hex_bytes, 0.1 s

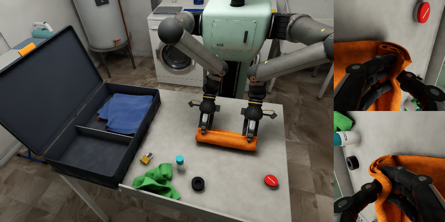R 97 787 646, -22 74 -63, 23 67 71, 7, tips 0 -18 145, 23 -2 144, 0 7 146, -23 -1 144. L 292 785 583, -22 74 -64, -24 -67 -70, 6, tips 0 16 145, 23 1 145, 0 -8 146, -23 0 145. Base. Camera 853, -7 70 71, 99 10 0

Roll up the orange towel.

80183381E82B7FE802FFF8008008008008008008008008008008008008007D28197D580B7F8FFF800800800800800800800800800800800800800800800
